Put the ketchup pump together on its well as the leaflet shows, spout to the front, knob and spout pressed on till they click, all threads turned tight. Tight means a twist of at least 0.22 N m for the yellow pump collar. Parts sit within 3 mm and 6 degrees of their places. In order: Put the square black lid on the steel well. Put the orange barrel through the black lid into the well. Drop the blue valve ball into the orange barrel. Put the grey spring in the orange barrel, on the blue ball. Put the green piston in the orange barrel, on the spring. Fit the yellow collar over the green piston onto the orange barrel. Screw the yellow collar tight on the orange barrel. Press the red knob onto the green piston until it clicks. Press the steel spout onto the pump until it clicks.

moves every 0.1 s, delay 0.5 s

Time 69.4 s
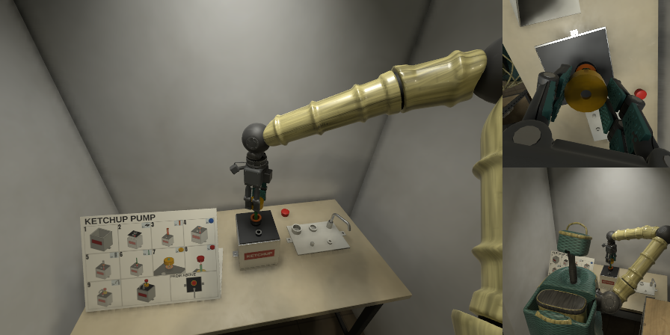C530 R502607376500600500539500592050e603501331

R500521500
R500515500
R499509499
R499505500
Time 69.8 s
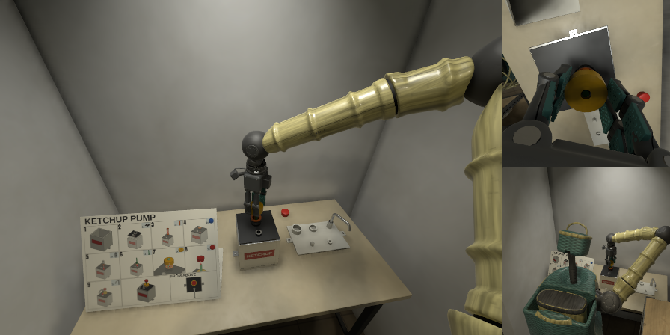C530 R502614376500600500539500592050e602503333

R500503500
hold
R500500500
hold
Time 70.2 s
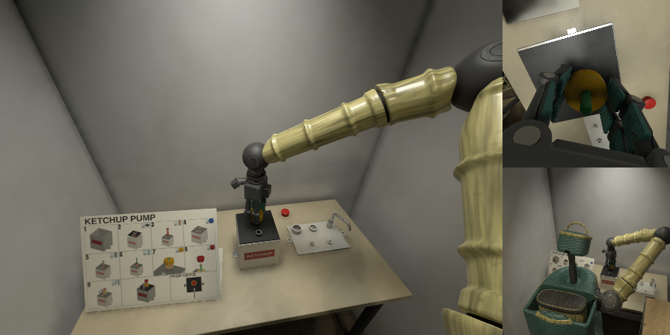C530 R502622376500600500539500592050e600506337

hold
R500501500
hold
R500502500
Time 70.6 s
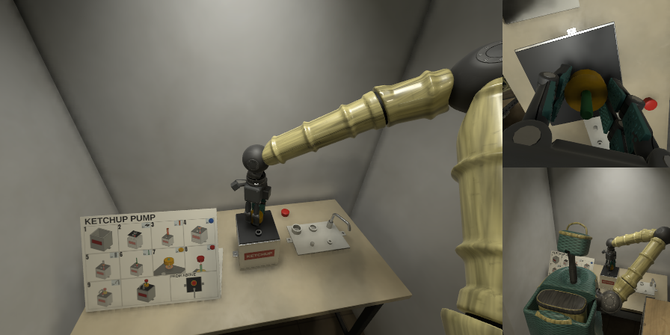C530 R502623376500600500539500592050e600507337

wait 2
R500502500500523500500
R500502500500546500500
R499502500500553500500e478476490
R499502499500554500500
R499502499500554500500
R500502500499554500500e471474488
R500502500500554500500
